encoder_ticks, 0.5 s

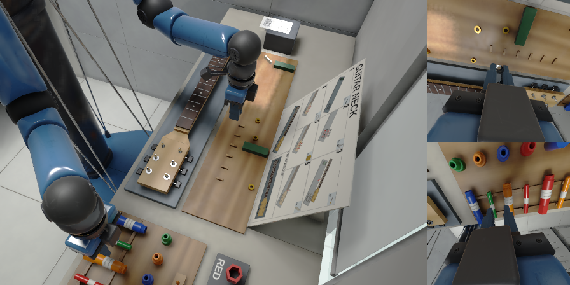R joints 35 2 109 0 -111 -35, 373 -424 83, 0 0 -100, -1 -100 0, 23. L joints -24 22 84 0 -106 23, 525 18 94, 0 0 -100, -1 -100 0, 14. Torso joints 725. Base. Camera 631 -536 742, -16 55 -82, 94 33 3
2451,2072,3286,2047,786,1654,23,1774,2300,2999,2045,845,2312,14,725,0,0,2048

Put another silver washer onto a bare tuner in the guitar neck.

2451,2071,3286,2048,786,1654,23,1599,2281,3027,2049,835,2488,12,725,0,0,2048
